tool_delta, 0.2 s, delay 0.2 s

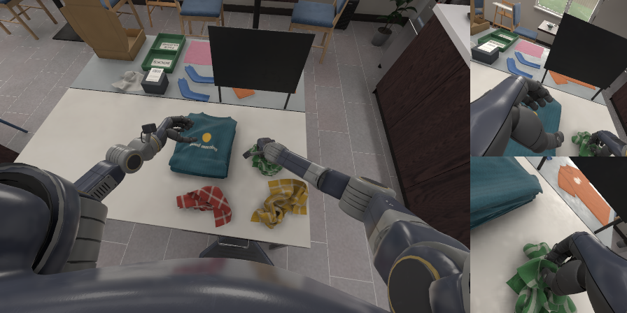R 121 812 443, 0 100 0, -10 0 99, 0, tips 15 46 121, 21 58 125, 4 58 123, -13 57 122, -28 59 109. L -150 560 397, 79 57 25, 30 0 -95, 52, tips 15 -13 124, 21 -80 126, 4 -80 125, -12 -81 122, -28 -83 110. Base. Head 8 62. Camera 1681, 0 88 47, 100 0 0

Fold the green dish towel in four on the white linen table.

R499499475t502510496i499489497m500497499r500498500l500498500 L500500500500500500501t500500500i500500500m500501500r500500500l500501500 B500500500
